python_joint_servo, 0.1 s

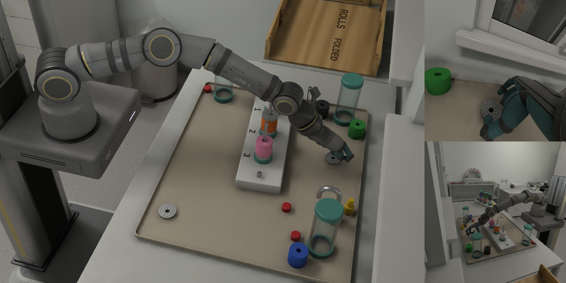R joints -25 70 -33 51 35 24 35, 730 126 27, 20 35 -91, 87 -50 0, 31, tips 12 9 91, 13 69 92, 5 37 62. Torso joints 474. Base. Camera 687 -839 969, -20 68 -70, 96 28 0
arm.servo_j([-0.444, 1.217, -0.580, 0.886, 0.608, 0.424, 0.615])
arm.gripper.move(0.031)
arm.move_thumb(0.012, 0.009, 0.091)
arm.move_index(0.013, 0.069, 0.092)
arm.move_middle(0.005, 0.037, 0.062)
torso.move(0.474)
base.move(0.000, 0.000, 0.000)

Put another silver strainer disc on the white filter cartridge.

arm.servo_j([-0.442, 1.227, -0.574, 0.888, 0.611, 0.411, 0.611])
arm.gripper.move(0.032)
arm.move_thumb(0.013, 0.009, 0.091)
arm.move_index(0.012, 0.070, 0.092)
